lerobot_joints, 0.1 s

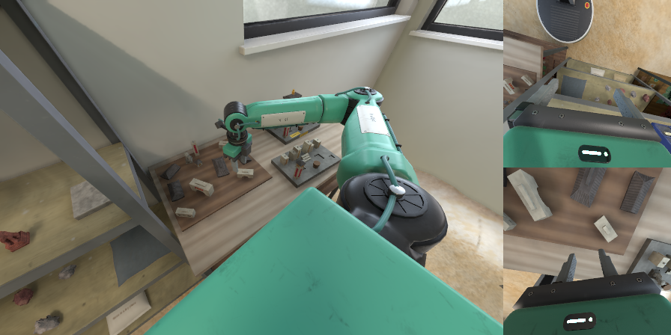R joints 80 65 -86 122 -96 88 40, 478 -310 998, 0 -1 -100, 28 -96 1, 44. L joints 128 70 -91 140 125 -102 73, 316 279 1222, -1 0 -100, 0 100 0, 110. Torso joints 689. Base. Head -41 48. Camera 113 -52 1478, 50 -44 -75, -66 -75 0
{"right_j1.pos": 80.4, "right_j2.pos": 65.4, "right_j3.pos": -85.7, "right_j4.pos": 121.8, "right_j5.pos": -96.1, "right_j6.pos": 88.5, "right_j7.pos": 40.0, "right_grip.pos": 40, "left_j1.pos": 128.1, "left_j2.pos": 70.0, "left_j3.pos": -91.5, "left_j4.pos": 139.6, "left_j5.pos": 125.2, "left_j6.pos": -101.7, "left_j7.pos": 73.3, "left_grip.pos": 100, "t1.pos": 689.5, "forward.pos": 0.0, "left.pos": 0.0, "turn_left.pos": 0.0, "pan.pos": -41.2, "tilt.pos": 48.1}

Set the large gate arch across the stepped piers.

{"right_j1.pos": 82.1, "right_j2.pos": 57.4, "right_j3.pos": -87.5, "right_j4.pos": 118.1, "right_j5.pos": -96.2, "right_j6.pos": 88.0, "right_j7.pos": 40.8, "right_grip.pos": 40, "left_j1.pos": 128.5, "left_j2.pos": 69.8, "left_j3.pos": -91.2, "left_j4.pos": 139.2, "left_j5.pos": 125.8, "left_j6.pos": -102.1, "left_j7.pos": 73.3, "left_grip.pos": 100, "t1.pos": 684.8, "forward.pos": 0.0, "left.pos": 0.0, "turn_left.pos": 0.0, "pan.pos": -41.1, "tilt.pos": 48.1}
